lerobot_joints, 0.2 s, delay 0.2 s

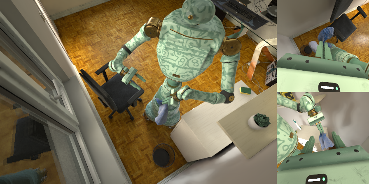R joints 2 38 9 121 -105 97 -81, 351 -202 1335, 17 93 -34, 98 -19 0, 58. L joints 42 24 -62 114 -154 90 -32, 361 -24 1203, 12 -53 -84, -98 -21 -1, 4. Torso joints 636. Camera 848 -23 2236, -43 -17 -89, -36 93 -1
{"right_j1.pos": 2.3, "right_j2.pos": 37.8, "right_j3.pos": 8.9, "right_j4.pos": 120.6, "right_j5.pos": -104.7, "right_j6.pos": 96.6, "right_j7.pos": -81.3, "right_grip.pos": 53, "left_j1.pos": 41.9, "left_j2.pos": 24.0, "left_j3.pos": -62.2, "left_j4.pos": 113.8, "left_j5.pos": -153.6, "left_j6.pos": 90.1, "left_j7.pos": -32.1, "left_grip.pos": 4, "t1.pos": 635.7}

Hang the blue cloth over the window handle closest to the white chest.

{"right_j1.pos": 1.7, "right_j2.pos": 37.6, "right_j3.pos": 2.2, "right_j4.pos": 115.5, "right_j5.pos": -106.6, "right_j6.pos": 95.3, "right_j7.pos": -89.1, "right_grip.pos": 50, "left_j1.pos": 51.1, "left_j2.pos": 17.3, "left_j3.pos": -64.8, "left_j4.pos": 111.7, "left_j5.pos": -151.1, "left_j6.pos": 93.0, "left_j7.pos": -27.5, "left_grip.pos": 0, "t1.pos": 635.8}
